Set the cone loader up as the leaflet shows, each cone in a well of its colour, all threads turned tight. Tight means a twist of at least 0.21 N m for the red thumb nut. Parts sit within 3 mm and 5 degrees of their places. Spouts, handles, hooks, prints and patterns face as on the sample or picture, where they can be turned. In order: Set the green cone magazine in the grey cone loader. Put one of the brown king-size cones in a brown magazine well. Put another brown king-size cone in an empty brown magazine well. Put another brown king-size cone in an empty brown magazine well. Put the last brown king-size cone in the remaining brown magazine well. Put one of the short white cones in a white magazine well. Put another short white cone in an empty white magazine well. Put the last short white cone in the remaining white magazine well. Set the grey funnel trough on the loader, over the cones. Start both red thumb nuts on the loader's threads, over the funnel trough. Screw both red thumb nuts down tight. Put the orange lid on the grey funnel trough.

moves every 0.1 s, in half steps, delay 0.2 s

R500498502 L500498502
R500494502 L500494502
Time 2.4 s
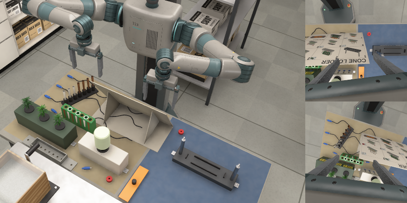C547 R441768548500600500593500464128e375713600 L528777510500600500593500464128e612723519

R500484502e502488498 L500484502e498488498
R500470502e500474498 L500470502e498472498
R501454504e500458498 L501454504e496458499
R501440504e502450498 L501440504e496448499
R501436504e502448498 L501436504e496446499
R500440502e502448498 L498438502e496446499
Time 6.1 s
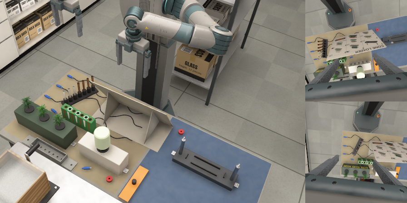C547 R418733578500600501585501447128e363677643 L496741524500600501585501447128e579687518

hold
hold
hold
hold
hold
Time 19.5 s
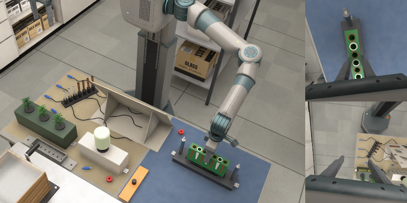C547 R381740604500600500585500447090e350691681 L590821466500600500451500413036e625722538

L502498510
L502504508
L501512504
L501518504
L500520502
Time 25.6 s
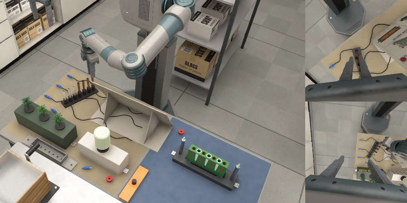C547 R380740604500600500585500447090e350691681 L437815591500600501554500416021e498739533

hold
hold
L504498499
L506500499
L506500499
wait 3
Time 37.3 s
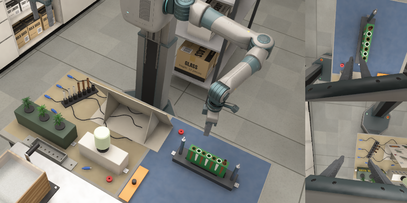C547 R381740604500600500585500447090e350691681 L581794489500600498481498402021e639716552

L390488606502482502500
L387492602502482502500e467502460
L384496599502482502500e457504450
L382498597502482502500e442502439
L379500594502482502500
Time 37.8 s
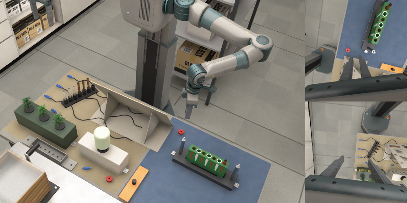C547 R381740604500600500585500447090e350691681 L559792510500600498494498400021e635717547

L379502592502482502500
L378504588502482502500
L377506586502484500500
L377508584502484500500
L374510582502482502500e360516422
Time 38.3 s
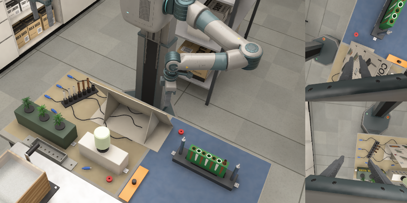C547 R381740604500600500585500447090e350691681 L534792528500600499507499400021e618719532

L375510582500482502500
L374510580500482502500
L376512582500482502500
L376514580500482502500
L376514578500482502500
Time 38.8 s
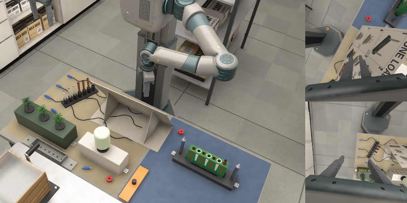C547 R381740604500600500585500447090e350691682 L508795544500600499519499402021e588723517

L376516578502482502500e326528482
L376518578502482500500e325526493
L374518578500482502500e329526504
L375522576500484502500e337530515
L375522576500484502500
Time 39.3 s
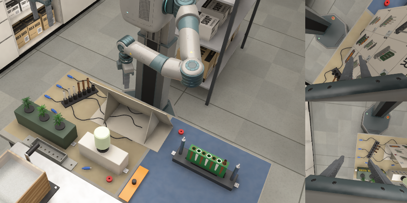C547 R380741604500600500585500447090e350691682 L482799559501600500532499405021e552728513

L377526574500482502500
L377528574500482502500
L376532572500482502500
L376538570500482502500
L381542565500484502500
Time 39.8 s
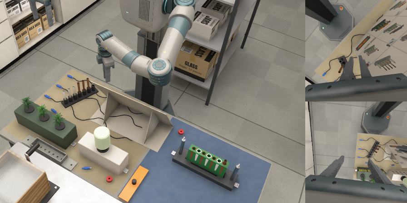C547 R380741605500600500585500447090e350691682 L456804574501600500543500410021e521735520

L389548557500484502500
L409546544498486502500e418530555
L435540530498490502500
L461528519498494502500
hold
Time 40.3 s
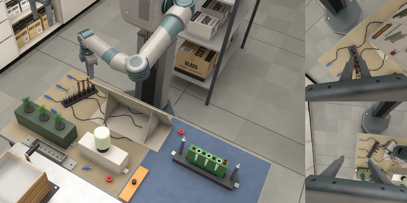C547 R380741605500600500585500447090e350691681 L434814585501600500553499415021e500742532

L494504501500498502500
hold
hold
hold
hold
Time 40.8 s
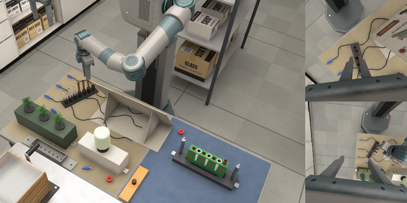C547 R380740604500600500585500447090e350691681 L432816586501600500554500416021e498743534

hold
L506498501
L508498498
hold
hold
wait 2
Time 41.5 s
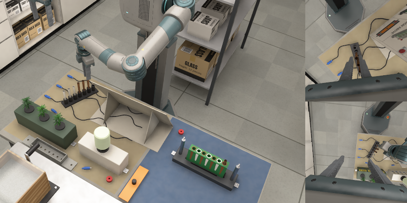C547 R380741605500600500585500447090e350691681 L432816586500600500554500416021e499743534

L502510500
L502524498
L502534500500500502500
L502534500
L502524502
hold
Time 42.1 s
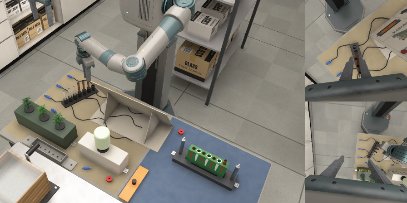C547 R380741605500600500585500447090e350691681 L432819586500600500554500416021e499746534

hold
L502500500500500500497
hold
L502498500500500500497
hold
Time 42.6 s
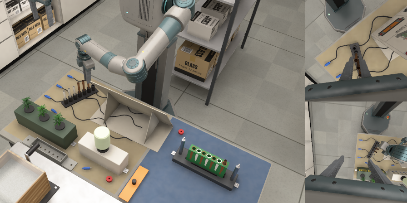C547 R380741605500600500585500447090e350691681 L432822585500600500554500416018e500747534

L502498502500500500497
hold
L504498501500500500497
hold
L504496501
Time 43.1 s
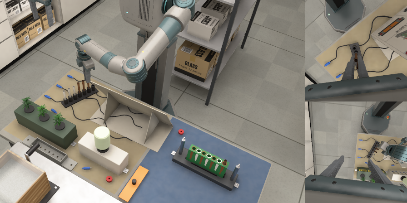C547 R380741605500600500585500447090e350691681 L432822586500600500554500416012e499747534

L502486500
L502468500
L504438499
L512410497
L530392489500502500500e514430470
L557388480500506500500e534426460
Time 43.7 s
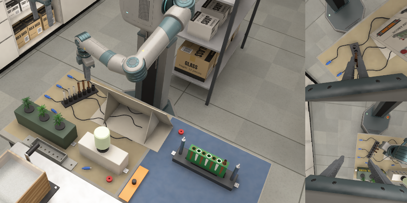C547 R380741605500600500585500447090e350691681 L432814585500600500554500416012e499743533

L584396470500510500500e564434447
L606412461500512500500
L619428452500514500500
L626442446500514498500
L629452442500516498500
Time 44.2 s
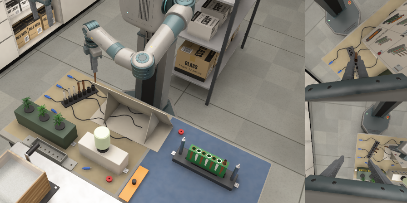C547 R380740604500600500585500447090e350691681 L448794579499600500549501413012e512730523

L630460437500518498500
L629466435500518500500
L631472433500518498500
L631474433500518498500
L630476431500520498500
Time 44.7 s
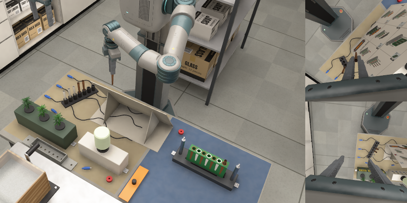C547 R380741605500600500585500447090e350691682 L474786566499600500538500407012e541724514

L630478431500520498500
L630480429500520500500
L630480429500520500500
L630482429500520500500e672478541
L628484429500520498500
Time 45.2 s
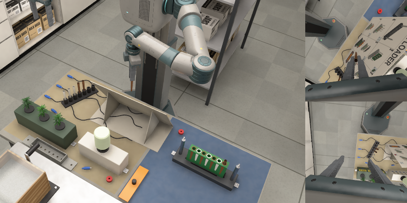C547 R380740604500600500585500447090e350691682 L500781551498600500524500403012e577721515

L628484428500520498500
L625484426500520498500
L625486424500520500500
L624488422500520500500
L624488420498520500500
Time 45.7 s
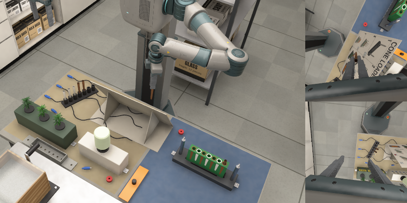C547 R381740604500600500585500447090e350691682 L526778536499600501510501401012e611718527

L621490417498520498500
L619492415498520498500
L616496412498520498500
L616498410498520498500
L611502407498520498500
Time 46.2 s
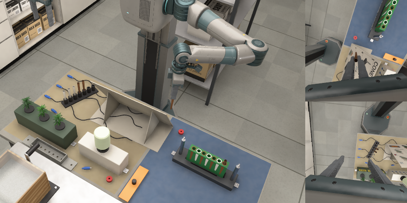C547 R381740604500600500585500447090e350691682 L550777518498600501496501400012e632716544

L608504401498522500500
L602508396498522500500
L595512392498520500500
L591518388498520498500
L586524387498520498500e486502481
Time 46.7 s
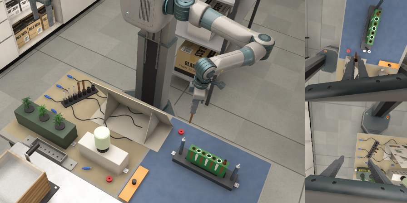C547 R381740604500600500585500447090e350691681 L572778497498600501482501402012e639716551

L582530386498520498500e478502472
L580534389498520498500e470506466
L575538394498520498500e465508462
L568540406498520498500
L552538429498516498500
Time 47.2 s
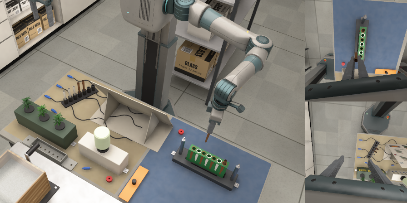C547 R381740604500600500585500447090e350691682 L589785474498600502468501405012e635717546

L535532454
L517520476498506498500
hold
hold
hold
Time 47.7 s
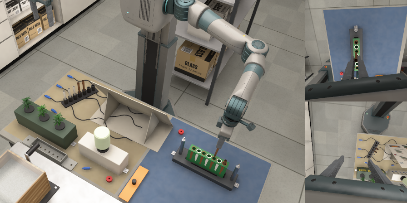C547 R381740604500600500585500447090e350691682 L597791464498600501461501408012e630718542

hold
hold
hold
L495496505
hold
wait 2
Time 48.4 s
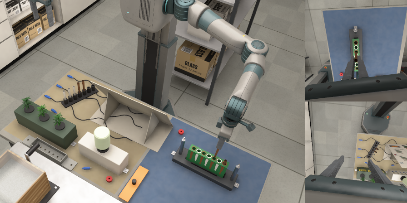C547 R381740604500600500585500447090e350691682 L596791464499600501461500408012e630718542

hold
L498510502498500498500
L498528500
L498558502497500497500
L500584502498500498500
L500598502
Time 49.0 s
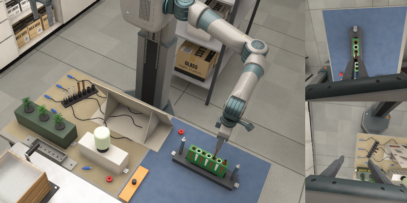C547 R381740604500600500585500447090e350691682 L596794464499600500461500408012e630719542

L500598502
L498578502
L499556504
L501530504
hold
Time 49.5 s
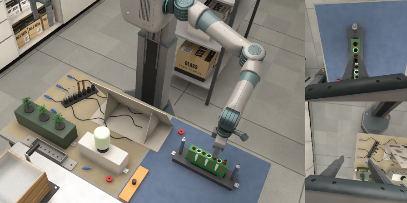C547 R381740604500600500585500447090e350691682 L596812464500600500461500408012e628724541

hold
L498498502
hold
hold
L498498502500500500509
hold
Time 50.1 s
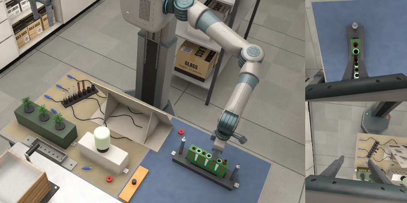C547 R381740604500600500585500447090e350691682 L596815464500600499461499408012e628724541

hold
hold
L498490502
L498478502
L496458509500496500500
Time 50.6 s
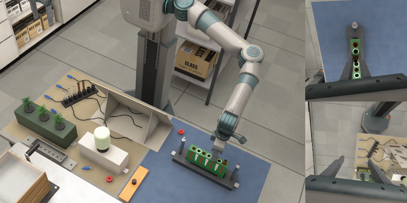C547 R381740604500600500585500447090e350691682 L596815464500600499461499408021e628724540

L488438521500492500500
L473426545500488500500
L454422571500484500500
L438428593500482500500
L431440607500480500500
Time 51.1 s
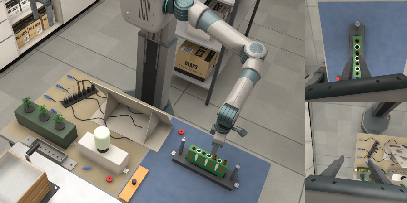C547 R381740604500600500585500447090e350691682 L592804469500600499466499406021e632721544

L424450613500480500500
L419460616502480502500
L414470615502480502500
L409476612502480502500
L403482609502480502500
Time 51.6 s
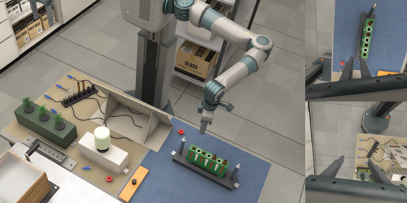C547 R381740604500600500585500447090e350691681 L577794491500600498480498402021e638718551

Re500500500 L396488604502482502500e476502473
L393492601502482502500
L390496597502482500500
L387498594502480500500
L385500592502480502500
